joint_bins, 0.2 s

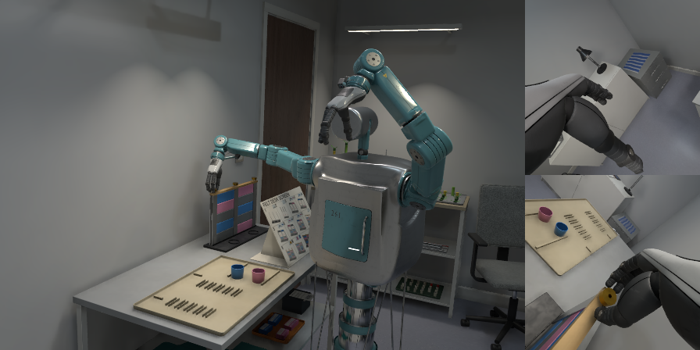R joints 90 117 -79 59 126 -92 -81, 152 -711 282, 0 0 -100, 90 44 1, 36, tips 15 21 124, 21 72 126, 4 72 125. L joints 131 26 -63 70 79 -115 42, 478 184 624, 0 0 -100, -100 0 0, 96, tips 15 12 123, 21 -106 124, 4 -106 125. Torso joints 348. Base. Camera 1499 912 750, -70 -69 -18, -70 71 4

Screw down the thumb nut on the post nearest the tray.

128 128 128 128 128 128 128 91 128 130 128 128 126 128 129 127 128 128 128 128 128 128 128 128 255 128 128 128 128 128 128 128 128 128 128 128 128 128
